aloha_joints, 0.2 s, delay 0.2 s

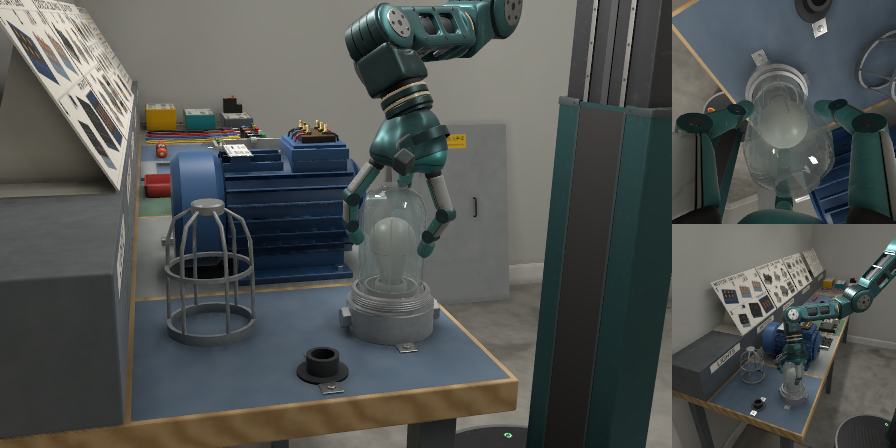R joints -26 34 54 30 -89 90, 496 240 131, 7 -15 -99, 43 -89 17, 79, tips 0 -48 152, 42 24 152, -41 24 152. Torso joints 842. Base. Camera 928 1007 387, -40 -88 -27, -91 41 2
[-0.457, 0.594, 0.948, 0.531, -1.548, 1.564, 0.53, 0.000, -0.048, 0.152, 0.042, 0.024, 0.152, -0.041, 0.024, 0.152, 0.842, 0.000, 0.000, 0.000]

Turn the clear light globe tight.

[-0.481, 0.497, 1.119, 0.353, -1.214, 2.377, 0.43, 0.000, -0.036, 0.150, 0.027, 0.015, 0.149, -0.027, 0.015, 0.149, 0.842, 0.000, 0.000, 0.000]
